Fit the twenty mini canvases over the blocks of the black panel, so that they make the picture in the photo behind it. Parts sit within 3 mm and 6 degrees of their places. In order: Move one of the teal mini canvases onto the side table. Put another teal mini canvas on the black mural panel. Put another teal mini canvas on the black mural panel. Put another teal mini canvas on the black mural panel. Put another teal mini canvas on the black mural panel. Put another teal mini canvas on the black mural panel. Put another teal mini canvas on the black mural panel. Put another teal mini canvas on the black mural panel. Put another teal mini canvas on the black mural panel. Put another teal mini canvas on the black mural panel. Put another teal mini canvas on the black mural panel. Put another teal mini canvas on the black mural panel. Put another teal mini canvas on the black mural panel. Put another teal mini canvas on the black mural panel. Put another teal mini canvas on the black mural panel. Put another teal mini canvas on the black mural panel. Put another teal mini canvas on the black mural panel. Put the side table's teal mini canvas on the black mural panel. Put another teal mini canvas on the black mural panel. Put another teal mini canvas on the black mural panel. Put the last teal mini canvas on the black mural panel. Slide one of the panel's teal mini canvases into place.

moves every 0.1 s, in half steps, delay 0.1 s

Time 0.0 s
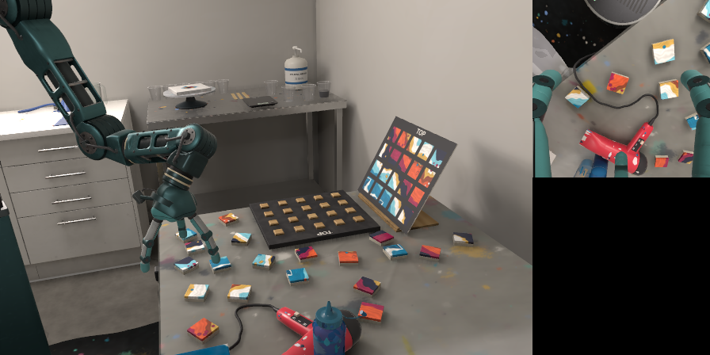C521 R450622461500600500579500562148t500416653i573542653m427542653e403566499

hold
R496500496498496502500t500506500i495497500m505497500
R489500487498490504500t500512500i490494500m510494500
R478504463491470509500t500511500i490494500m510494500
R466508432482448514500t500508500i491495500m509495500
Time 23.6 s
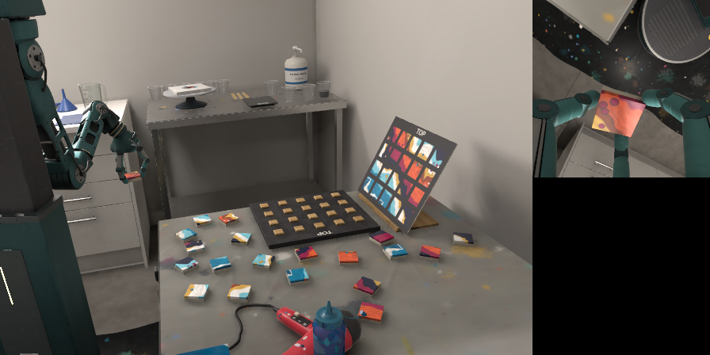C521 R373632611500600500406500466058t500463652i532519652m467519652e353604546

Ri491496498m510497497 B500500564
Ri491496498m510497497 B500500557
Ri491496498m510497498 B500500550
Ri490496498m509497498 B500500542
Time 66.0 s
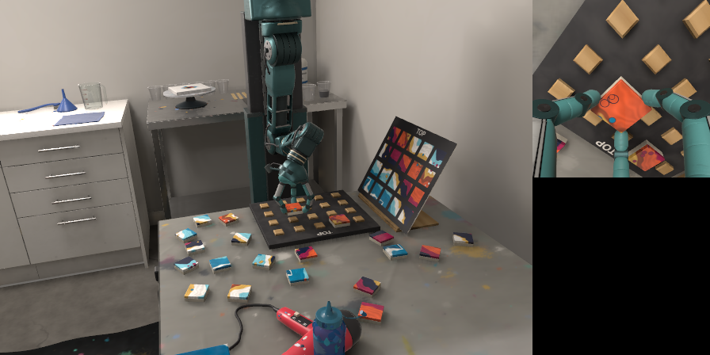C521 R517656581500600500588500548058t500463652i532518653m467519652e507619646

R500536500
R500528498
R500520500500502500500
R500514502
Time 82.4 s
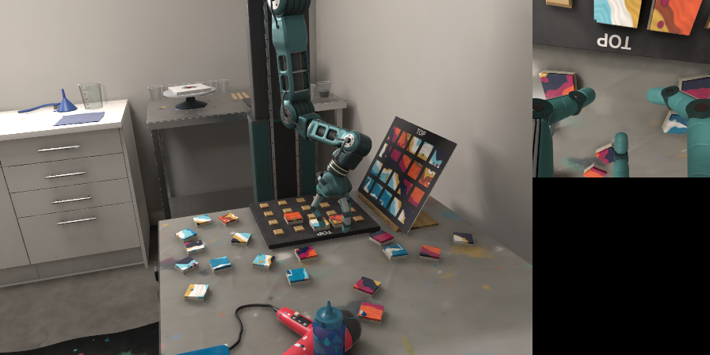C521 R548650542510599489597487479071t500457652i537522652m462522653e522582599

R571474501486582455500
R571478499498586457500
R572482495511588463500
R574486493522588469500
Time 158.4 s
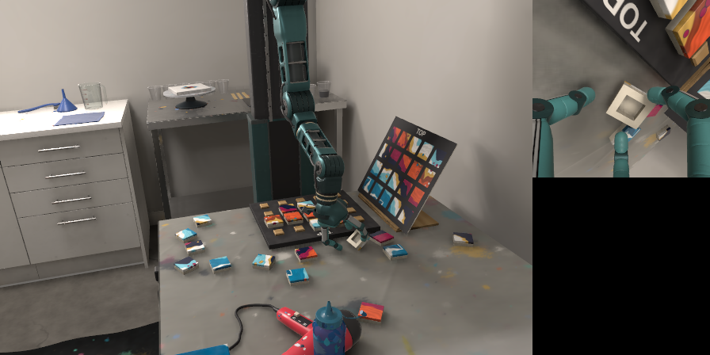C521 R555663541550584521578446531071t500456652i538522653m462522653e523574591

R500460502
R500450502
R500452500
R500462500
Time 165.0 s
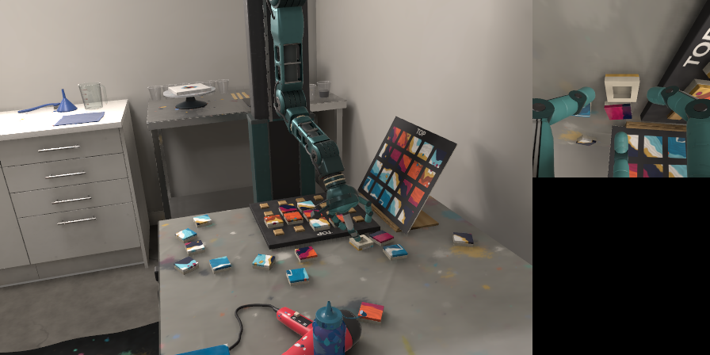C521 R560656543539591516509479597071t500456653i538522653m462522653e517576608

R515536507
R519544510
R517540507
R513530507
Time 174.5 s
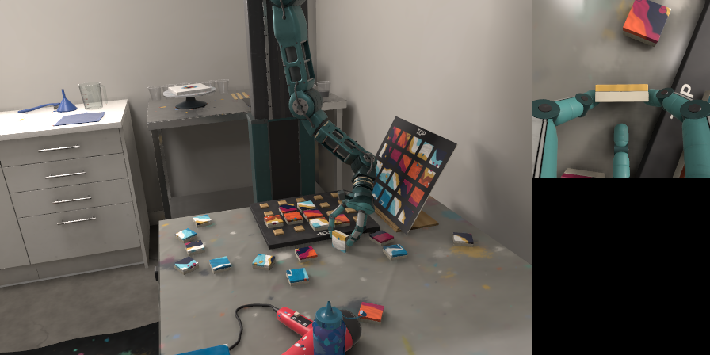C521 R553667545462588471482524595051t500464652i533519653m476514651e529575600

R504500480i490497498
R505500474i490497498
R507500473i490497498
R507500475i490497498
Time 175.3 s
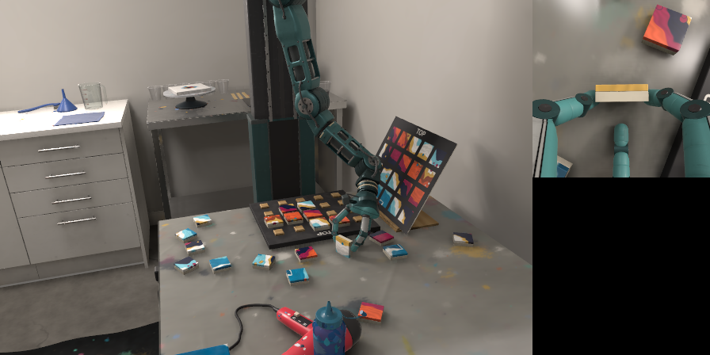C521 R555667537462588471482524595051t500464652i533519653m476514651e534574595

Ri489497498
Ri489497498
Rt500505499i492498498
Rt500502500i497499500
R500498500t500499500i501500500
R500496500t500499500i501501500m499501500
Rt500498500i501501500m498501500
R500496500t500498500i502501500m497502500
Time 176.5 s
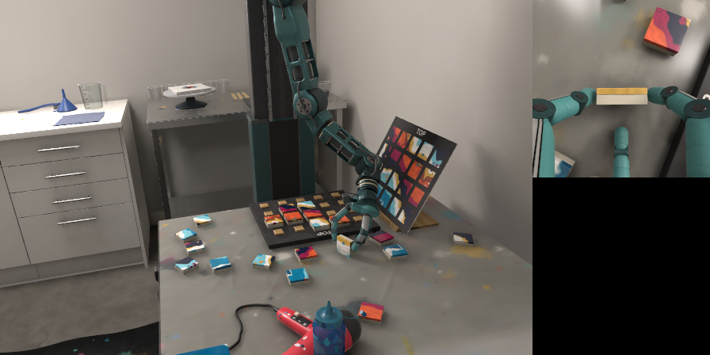C521 R555665537463589472482523596067t500456653i539522653m469518652e532574597

R496488499519500475500i503502500m492504501
R496488497522500471500
R494488497524500470500m498501500
R487490492524500472500
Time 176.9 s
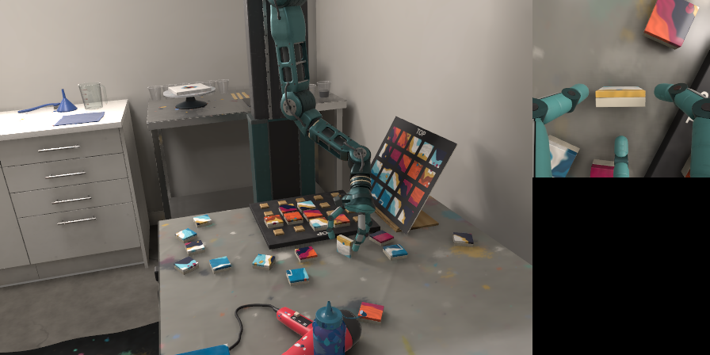C521 R555663537479597484486513598087t500448653i546526653m455526653e523575601

R479492484521500473500
R478494476519500473500
R485494471519500473500
R500494465517498475500
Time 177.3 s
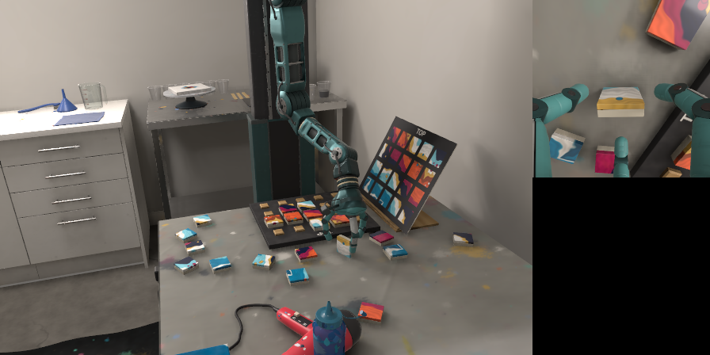C521 R552662535499600500487500599088t500448653i546526653m455526652e520576603

R513494462514498480500
R525496464508500487500
R528498473
R519500485502500500500
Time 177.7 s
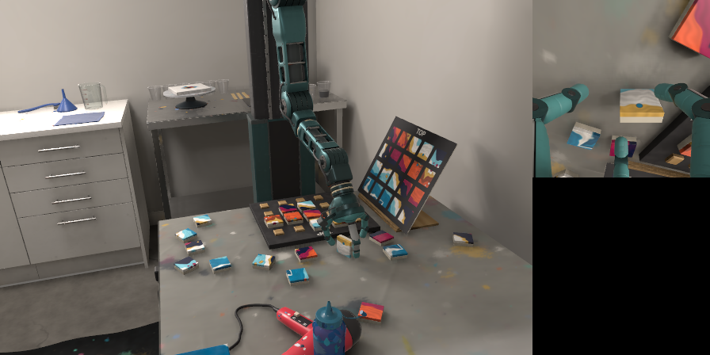C521 R554661527514599510486492599088t500448653i546526653m455526652e522575595

hold
hold
R500500502
R502500502
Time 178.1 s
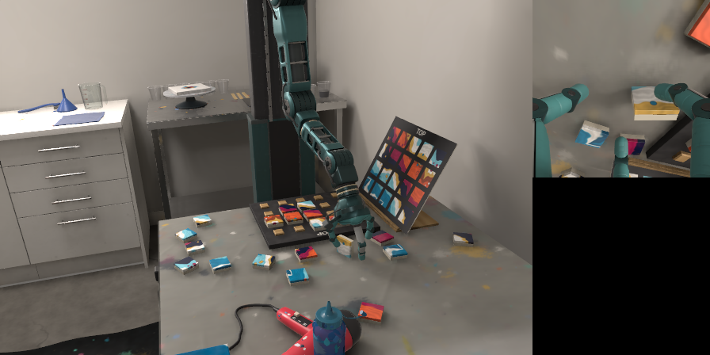C521 R557660525513598511486491599088t500448653i546526653m455526652e524575592

R511500504
R519500508
R521496510
R516492511
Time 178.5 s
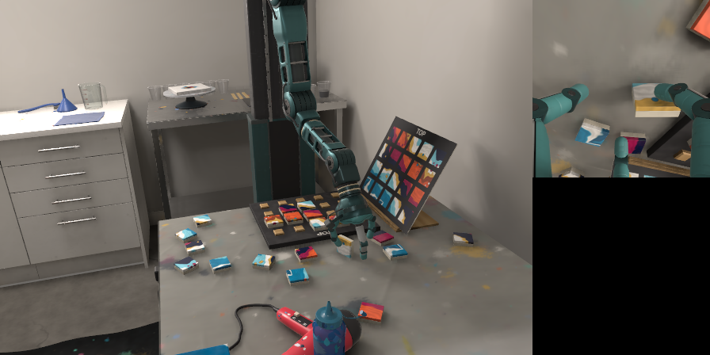C521 R559660526514598511486491599088t500448653i546526653m455526652e524575592

R516490511
R516490511
R518492514
R519494516
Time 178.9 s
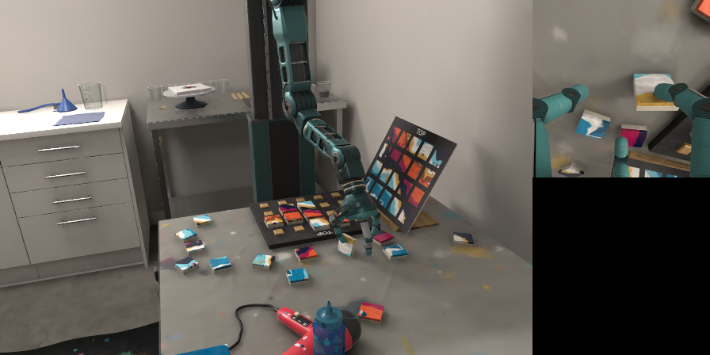C521 R562659529513599511486491599088t500448653i546526653m455526652e524575594

R519492516
R519486516
R516476513
R512470510
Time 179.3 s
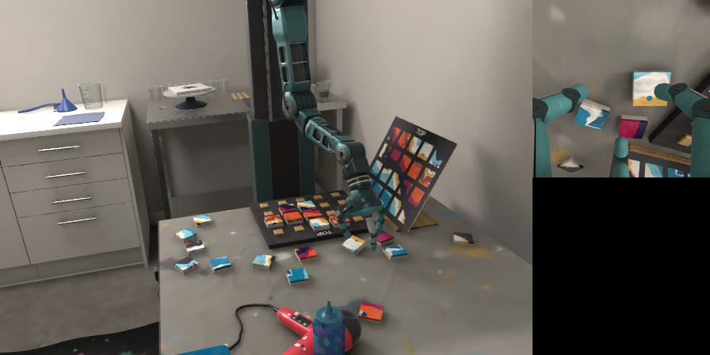C521 R566657532513599511486491599088t500448653i546526653m455526652e524575596

R509466506
R506470503
R504482503
hold
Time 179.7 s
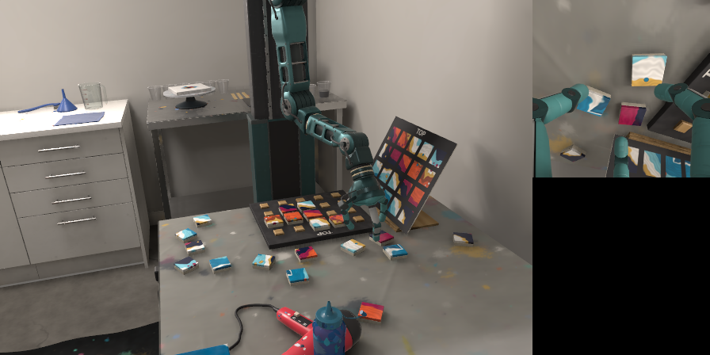C521 R568650533513599510486491599088t500448653i546526653m455526652e523575598

R500500500
hold
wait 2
R500500498500504500500t500505500i496498500m504497500
R498502498498510502500
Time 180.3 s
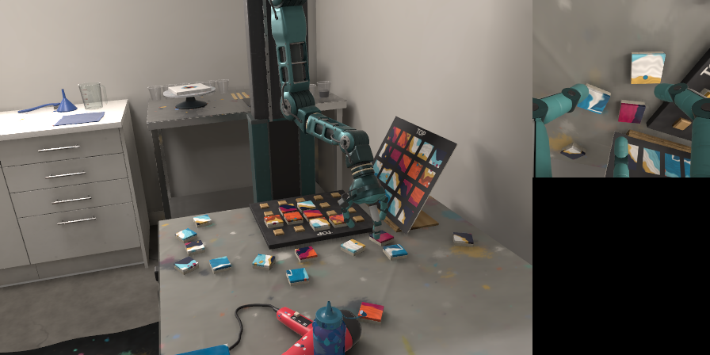C521 R568650533514599511486491599088t500448653i545526653m455526652e523575598

R493508497497526506500t500505500i496498500m504497500
R486514497496540509500t500504500i496497500m504498500
R482516501496554511500t500502500i498499500m502499500
R476520510495564513500t500506499i493496499m507496499
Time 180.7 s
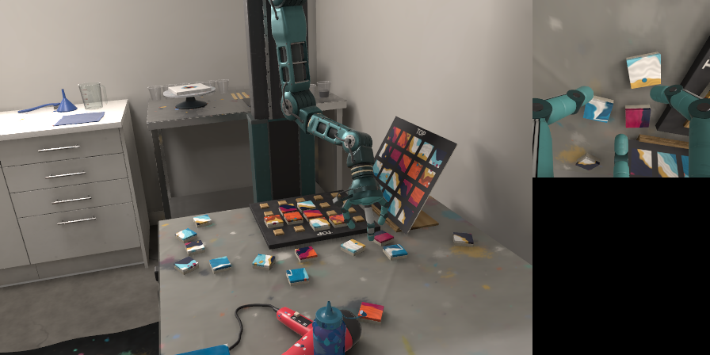C521 R566651533511599506508493599076t500455653i540523653m460523652e523575598

R470520521495570515500t500501500i499499500m501499500
R470518529495566515500t500505499i494497499m505497499
R479514527498548512500t500498500i501501500m499501500
R488508518501528506500
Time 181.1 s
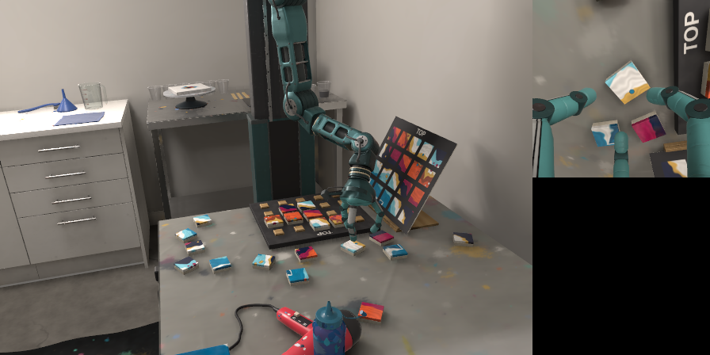C521 R560655537502600500552499585066t500459652i536521652m464521652e525575598

R495504507502512502500m498501501
hold
R500500500
hold
R502504500
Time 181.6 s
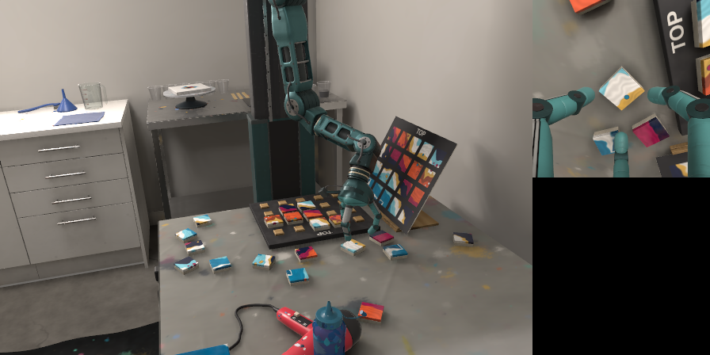C521 R559656539500600500559500581071t500456652i538522652m462522653e526575597

R500522500
R500542500
R500552500
R500550498
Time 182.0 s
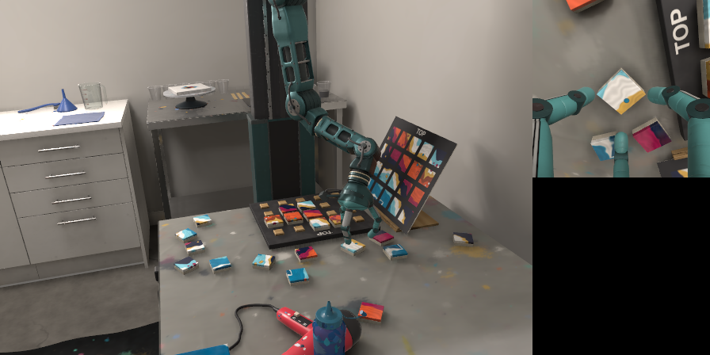C521 R559661539500600500559500581071t500456652i538522652m462522653e528575596

R500538500
R500524500
hold
R500502500
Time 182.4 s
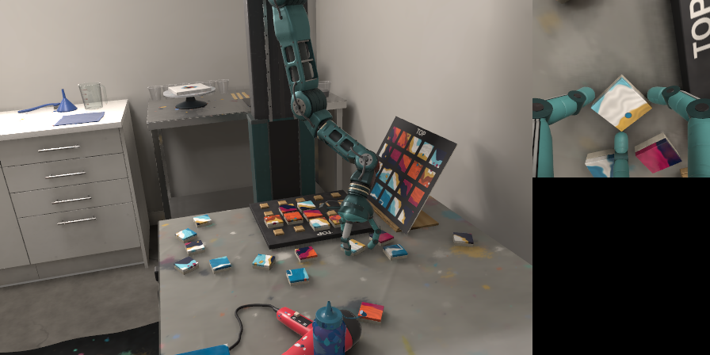C521 R559669539500600500559500581071t500456652i538522652m462522653e531574592

hold
hold
Rt500505500i496498500m504497500
R500498500
Ri496498500m505497500
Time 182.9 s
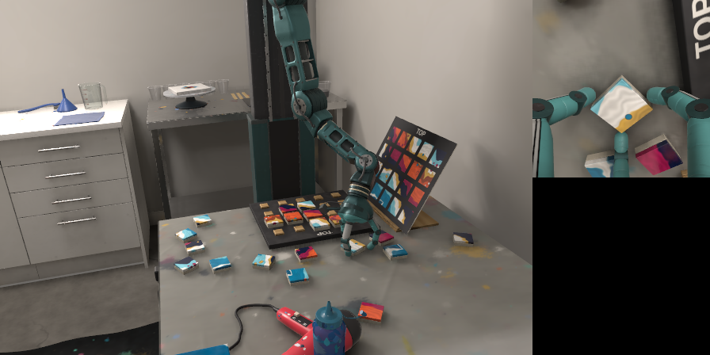C521 R559669539500600500559500581067t500458652i536521652m464521653e532574592

Rt500504500i496498500m505497500
R500500500t500504500i496498500
R500498500t500502500m503498499
R500486500t500505498i493496498m508496497
R500472500t500506498i492495497m509495497
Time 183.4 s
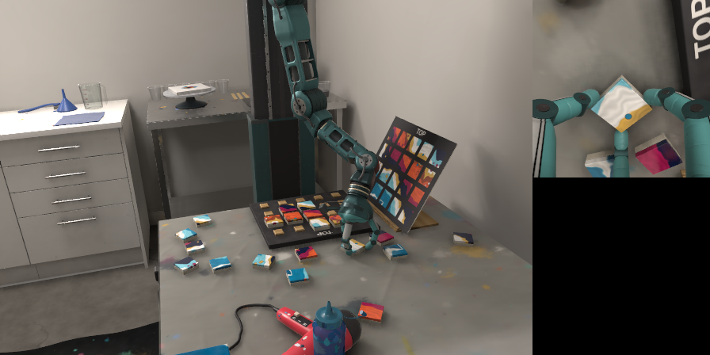C521 R559669539500600500559500581060t500462653i534519653m467519653e531574592

R500454500
R500444502i493496498
R500444500
R500454500
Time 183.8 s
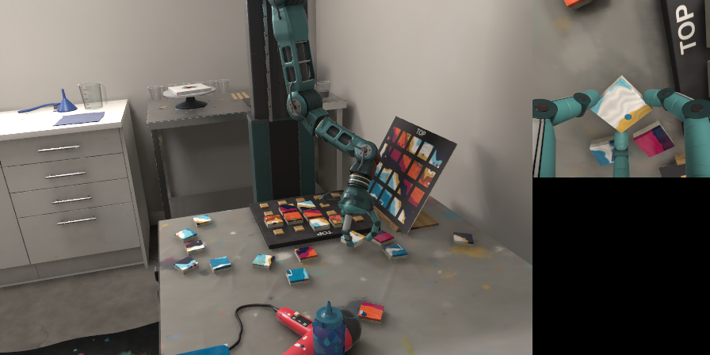C521 R559660539500600500559500581058t500462652i533519652m468518652e528575596

R500474500
hold
hold
hold
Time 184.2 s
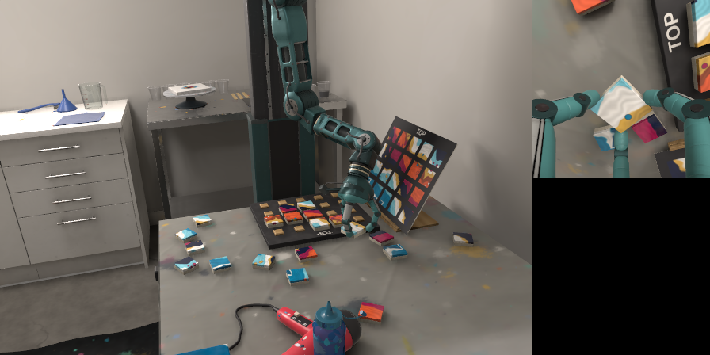C521 R559654539500600500559500581058t500462652i533519652m468518652e526575598

B496500500
B484500500
B467500500
B453500500
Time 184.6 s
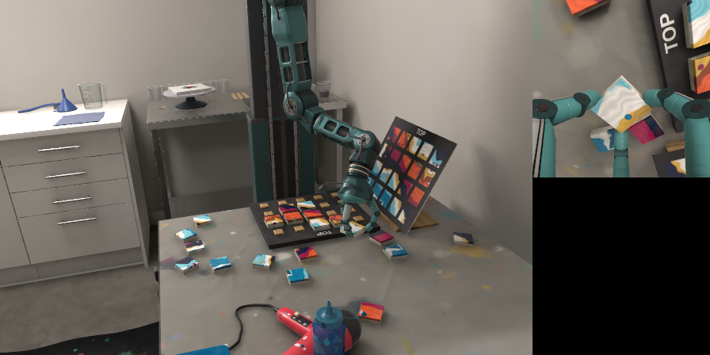C521 R559655541500600501559499581058t500462652i533519652m468518652e525575600

B448500500
B452500500
B463500500
B480500500
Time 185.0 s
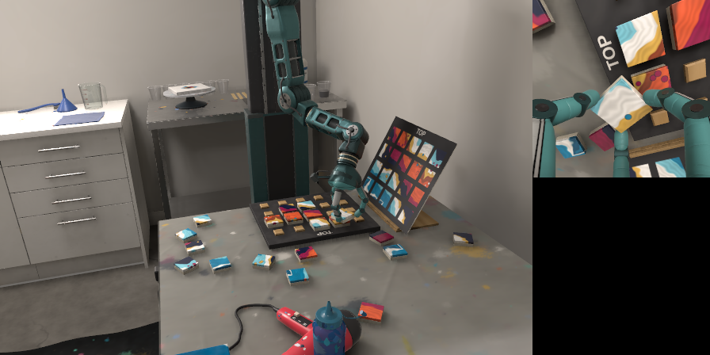C521 R554653564500600499559500581058t500462652i533519652m468518652e522575619

hold
hold
hold
hold
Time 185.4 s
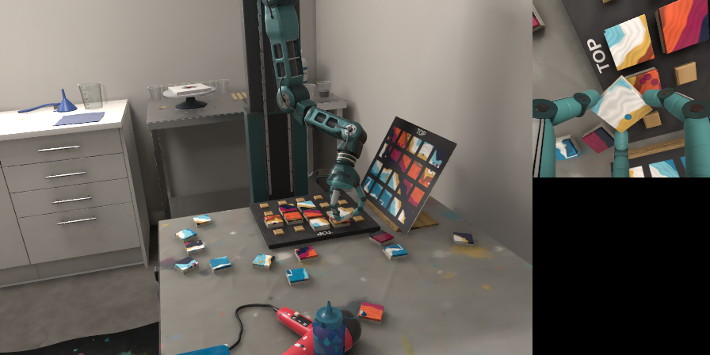C521 R554654564500600500559500581058t500462652i533519652m468518652e521575624

hold
hold
hold
hold
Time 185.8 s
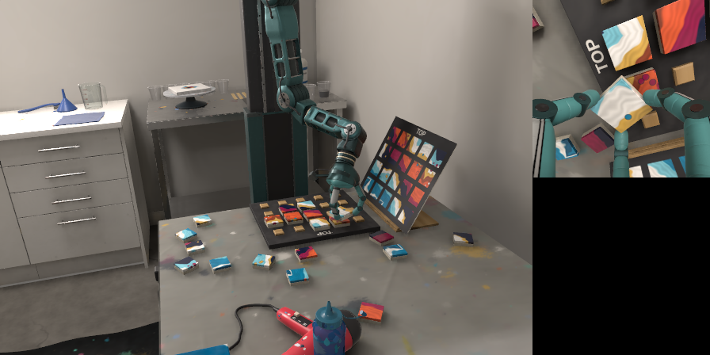C521 R554654566500600500559500581058t500462652i533519652m468518652e521575624

hold
hold
R496498501500508500500
R487498502500518500500
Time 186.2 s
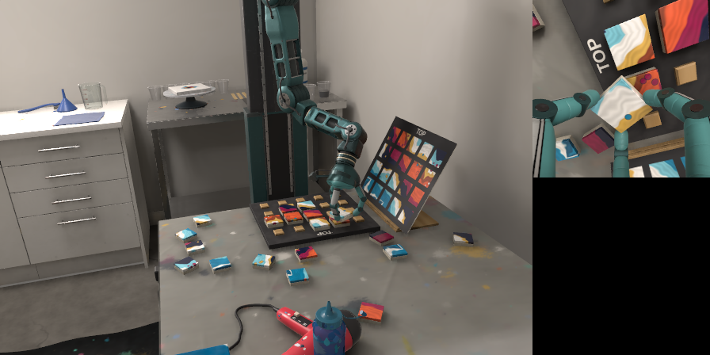C521 R554654565500600500559500581058t500462652i533519652m468518652e521575624

R473500503500542500500
R456500506500566500500
R449500513500584500500
R447500521500594500500
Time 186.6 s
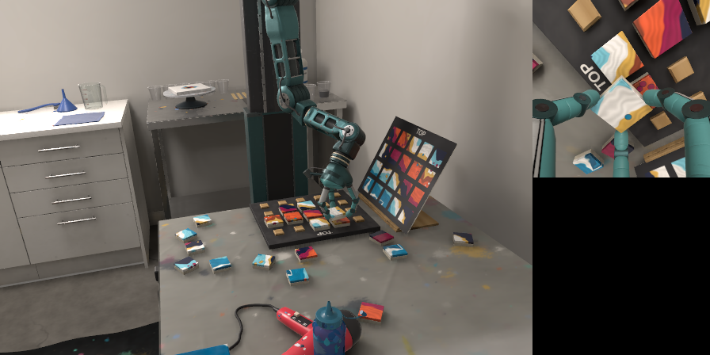C521 R548654566501600500583500555058t500462652i533519652m468518652e521575623

R454498530500596500500
R459496535498598498500
R469496537496596491500
R477494538490594486500
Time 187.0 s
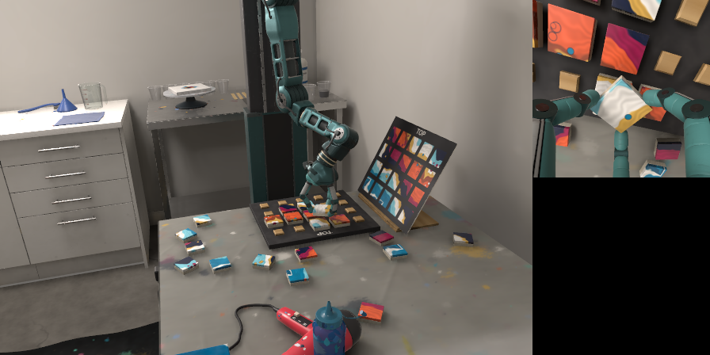C521 R538654572502600498599498490058t500462652i533519652m468518652e520575623

R485492538485592481500
R491490535484592477500
R500490531486592477500
R506494523492594480500
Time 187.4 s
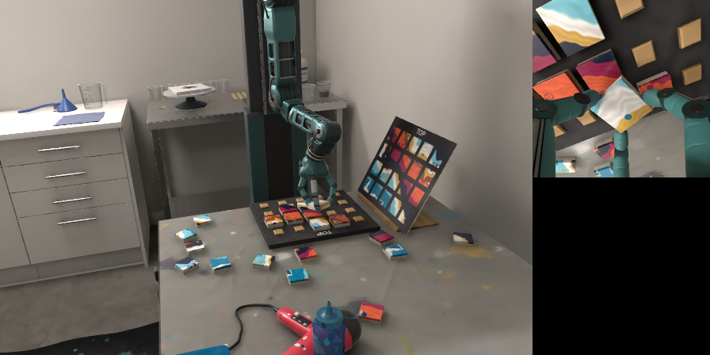C521 R536652579511598484571481432058t500462652i533519652m468518652e513576632

R511498516503594486500
R514502511512596490500
R516504503520596493500
R517508497525594497500
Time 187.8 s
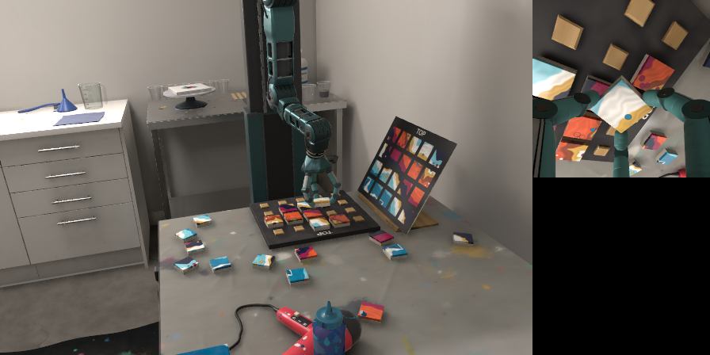C521 R538652583506598480510479403058t500462652i533519652m468518652e511575637

R516508491529592497500
R513508486525592497500
R510504479519594497500
R504502476513596498500
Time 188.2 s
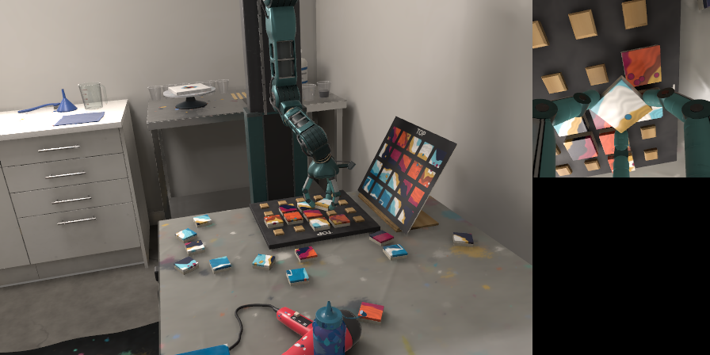C521 R541653581500600496447497415058t500462652i533519652m468518652e514576629

R497500471504596499500
R489502470500596500500
R482500468500596500500
R474498467500598500500
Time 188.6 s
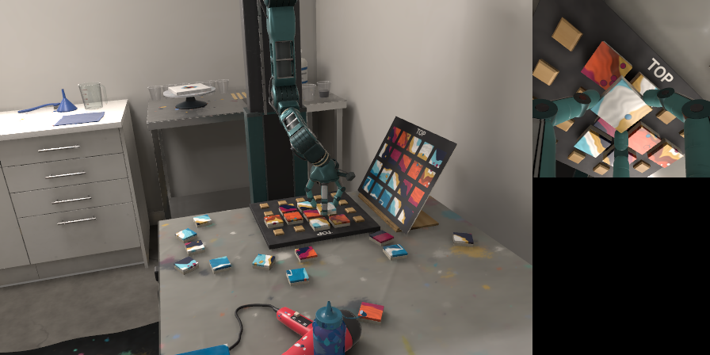C521 R541653575500600500405500468058t500462652i533519652m468518652e514576631

R465498469498598500500
R457500471498598500500
R447500478500598500500
R442500485500596502500
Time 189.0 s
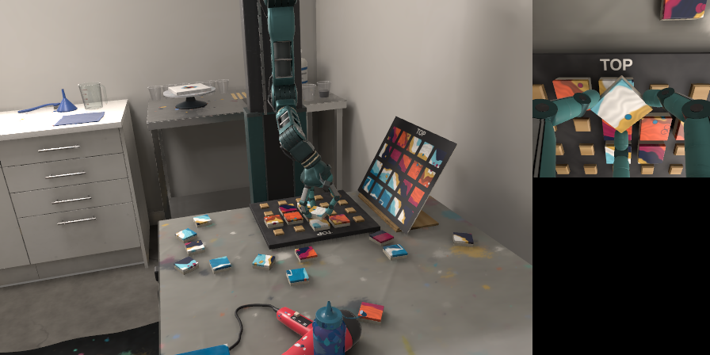C521 R533653569501600501407500537058t500462652i533519652m468518652e513575637

R440498493498590502500
R443500501498578502500
R458500504500554502500
R477500504500530502500
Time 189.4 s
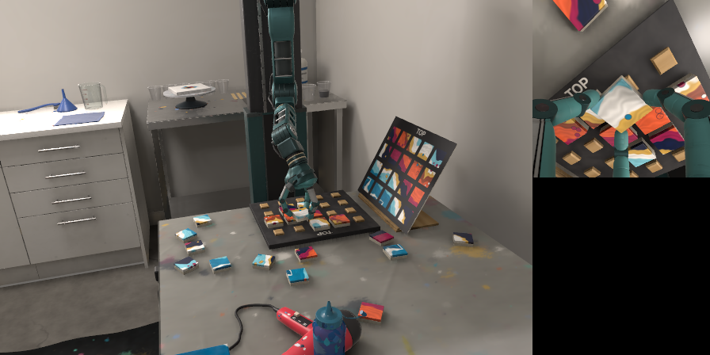C521 R521653567501600500445501584058t500462652i533519652m468518652e514575644

R491500502500512502500
R498500502500504502500
hold
hold
